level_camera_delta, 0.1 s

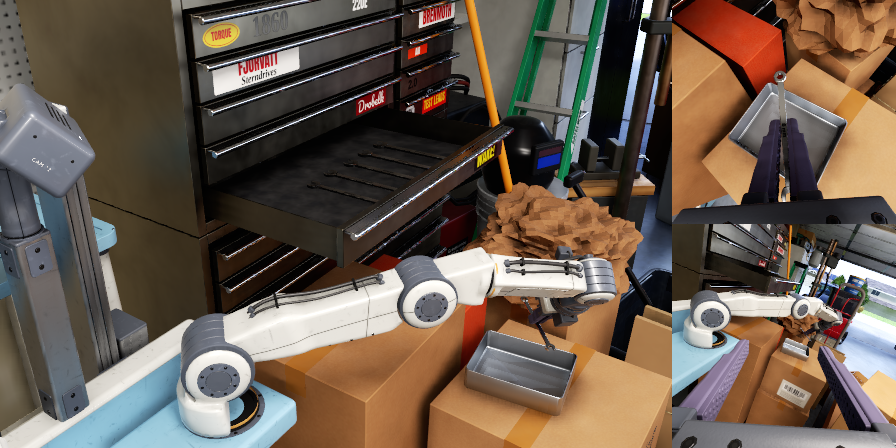R -96 525 452, 35 7 93, 91 -24 -33, 80. L 390 758 1092, -10 75 66, 99 2 12, 7. Camera 1662, -1 45 89, 100 1 0

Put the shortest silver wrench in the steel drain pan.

R500527500 L500526500500500500493
